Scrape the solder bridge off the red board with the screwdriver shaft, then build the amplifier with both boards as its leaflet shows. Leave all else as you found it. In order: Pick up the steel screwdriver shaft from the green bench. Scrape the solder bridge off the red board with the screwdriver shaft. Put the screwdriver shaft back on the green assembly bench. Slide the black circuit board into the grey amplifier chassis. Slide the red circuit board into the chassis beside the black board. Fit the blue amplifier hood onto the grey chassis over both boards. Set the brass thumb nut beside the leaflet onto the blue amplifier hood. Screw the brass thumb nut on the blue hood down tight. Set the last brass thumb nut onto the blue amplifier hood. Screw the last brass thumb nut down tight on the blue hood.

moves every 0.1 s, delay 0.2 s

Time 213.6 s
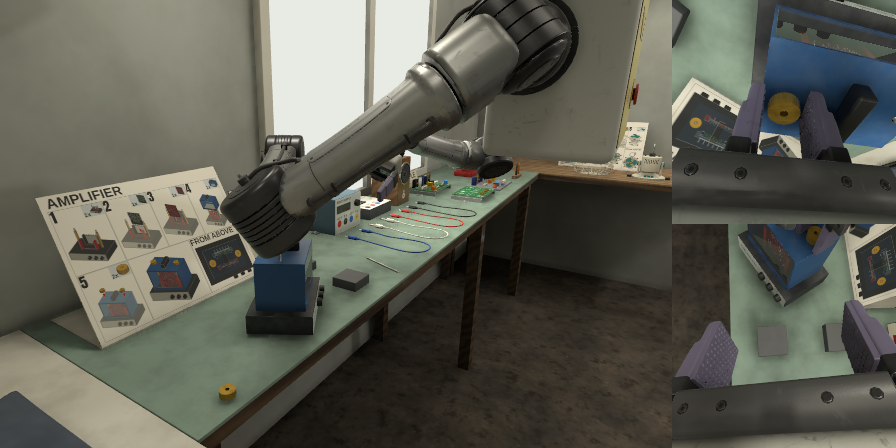C516 R510555505443558442419471551094e608547569 L471578480500600500519500402033e476543399

L501500500500454500500e510513504
L500500500500466500467
L500500500500481500500
L500500500
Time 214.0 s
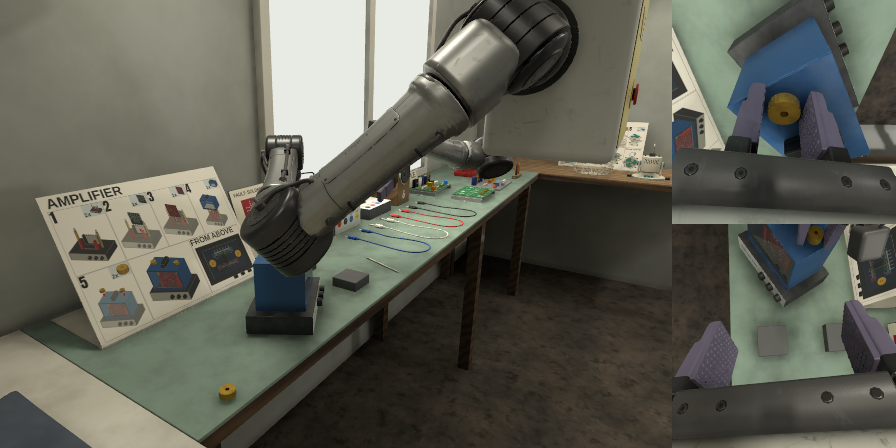C516 R511555505443558442419471551094e608547569 L471578480500600500581500441033e480549401

hold
hold
hold
L500500500500502500500
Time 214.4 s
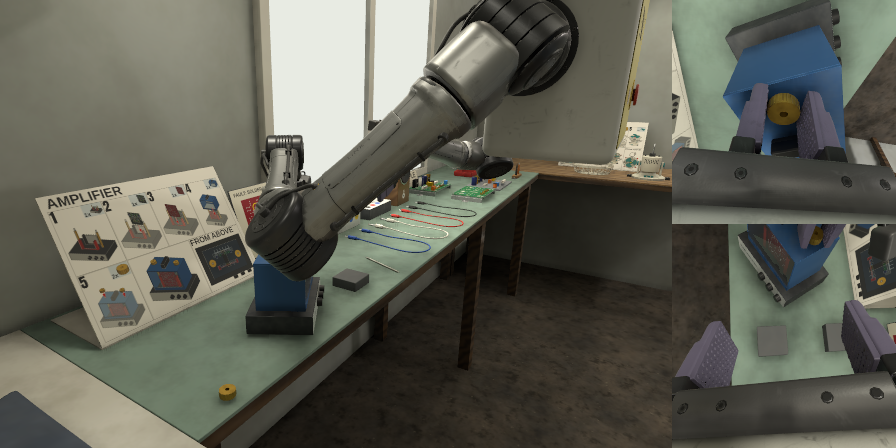C516 R510555505443558442419471551094e608547569 L471578480500600500586500450025e481549401

L500500500500513500500
L500500500500527500500
L500500500500541500500
L500500500500551500500
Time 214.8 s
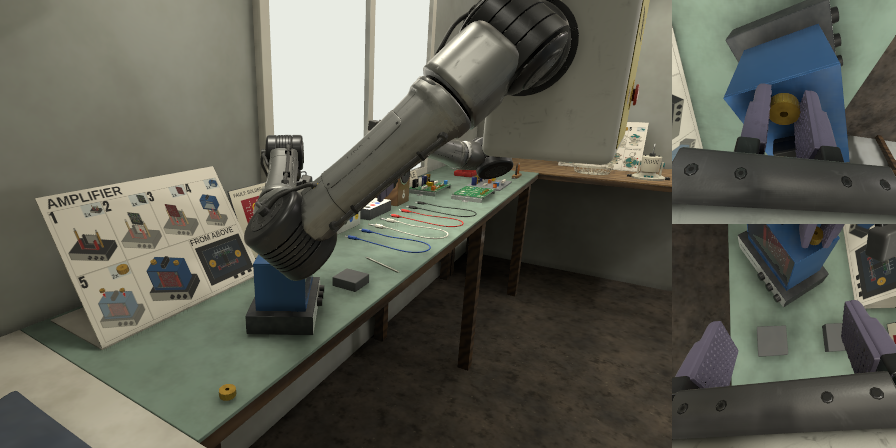C516 R510555505443558442419471551094e608547569 L471578480500600500579500439024e479548401

L500500500500555500500e486481496
L500500500500556500500
L500500500500557500500
L500500500500557500500
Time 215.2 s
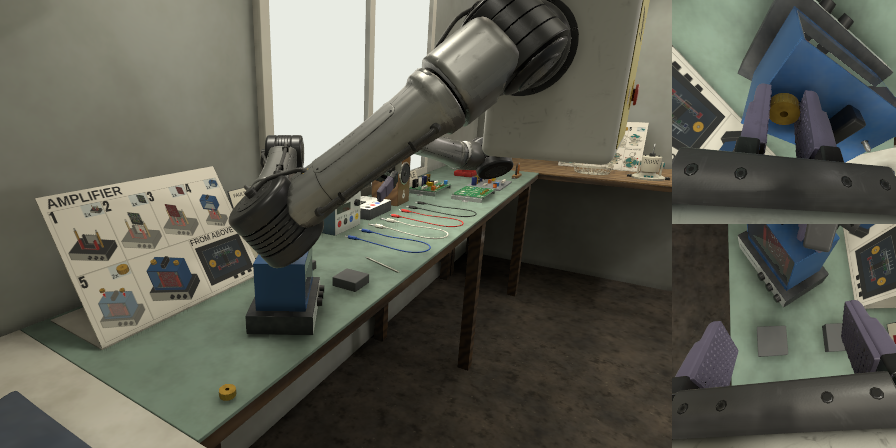C516 R510555505443558442419471551094e608547569 L471578480500600500515500401024e474540399

L500500500500557500500
L500500500500557500500
L500500500501557500500e490484499
L500500500501556500500
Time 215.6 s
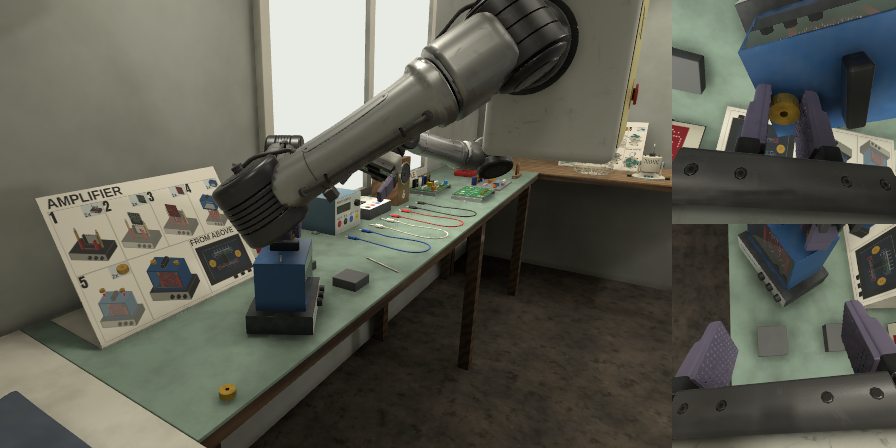C516 R510555505443558442419471551094e608547569 L471578480500600500436500423024e470534399

L500500500500556500500
L500500500500557500500
L500500500500557500500
L500500500500557500500
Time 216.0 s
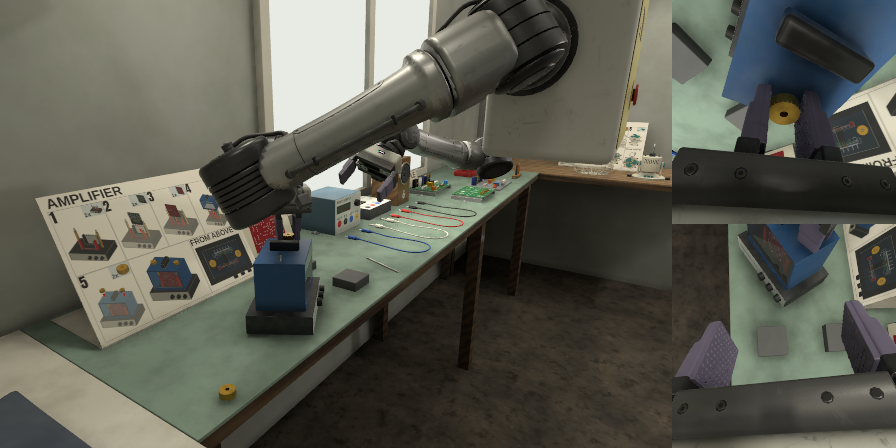C516 R510555505443558442419471551094e608547569 L471578480500600500400500508024e466528399

L500500500500557500500
L500500500500556500500e494486502
L500500500500556500500
L500500500500557500500
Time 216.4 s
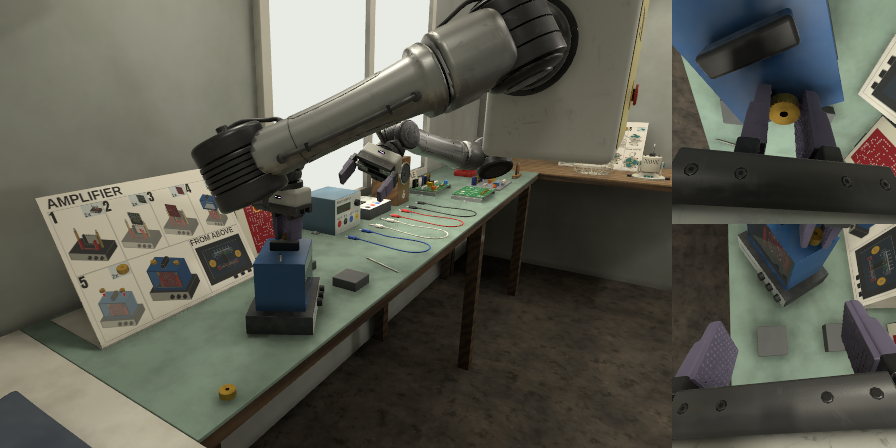C516 R510555505443558442419471551094e608547569 L471578480500600500440500580024e464523399

L500500500500557500500
L500500500500557500500
L500500500500557500500
L500500500500557500500e496488503
